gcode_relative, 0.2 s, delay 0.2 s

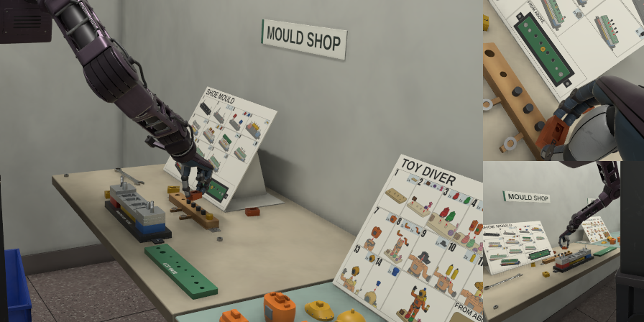R 357 -321 79, 0 0 -100, 100 9 0, 30, tips 13 17 104, 20 59 106, 5 60 105, -8 35 47, -18 35 43. Base. Camera -648 -1522 594, 67 69 -27, 72 -69 4

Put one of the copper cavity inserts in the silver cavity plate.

G91 G1 X-30.1 Y15.3 Z5.5 A0.1 B0.1 C-4.8 S15.1
